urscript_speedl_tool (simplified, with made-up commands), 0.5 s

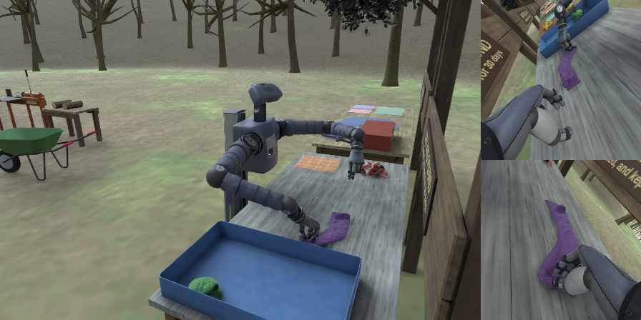R 276 800 1182, 2 100 0, 93 -2 36, 2, tips 15 37 125, 24 53 125, 3 53 124, -10 40 63, -21 40 57. L 576 665 1562, -1 100 -2, 34 2 94, 44, tips 15 -17 124, 24 -76 125, 7 -77 125, -10 -40 66, -21 -40 59. Base. Camera 1616, -1 34 94, 100 2 0

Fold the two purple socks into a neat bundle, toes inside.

right: speedl(in_tool([0.000, 0.000, 0.000, 0.00, 0.00, 0.00]), a=5)
right: rq_move(255)
right: set_thumb([0.000, 0.000, 0.000])
right: set_index([0.002, 0.001, 0.003])
right: set_middle([0.000, 0.000, 0.000])
right: set_ring([0.000, 0.001, -0.008])
right: set_little([0.000, 0.003, -0.004])
left: speedl(in_tool([-0.002, -0.001, 0.000, 0.00, 0.00, 0.00]), a=5)
left: rq_move(138)
left: set_thumb([0.000, 0.000, 0.000])
left: set_index([0.000, 0.000, 0.000])
left: set_middle([0.000, 0.000, 0.000])
left: set_ring([0.000, 0.000, 0.000])
left: set_little([0.000, 0.000, 0.000])
set_base([0.000, 0.000, 0.000])
